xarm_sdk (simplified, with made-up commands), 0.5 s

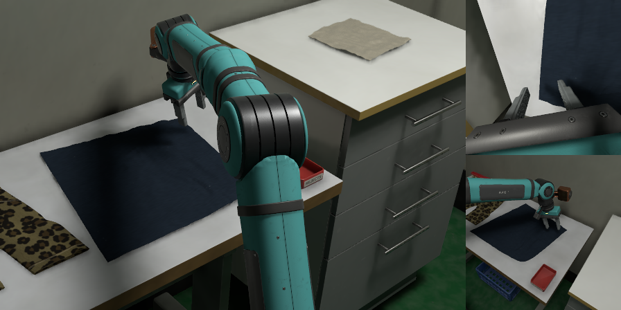R -747 -473 85, -31 6 -95, 89 -35 -31, 57. Camera 709 15 946, -82 -21 -54, -29 95 6
arm.set_servo_cartesian([-747.1, -472.9, 85.0, -162.0, 2.8, 69.6])
arm.set_gripper_position(441)

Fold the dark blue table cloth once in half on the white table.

arm.set_servo_cartesian([-622.2, -452.4, 77.7, -169.9, 1.5, 99.7])
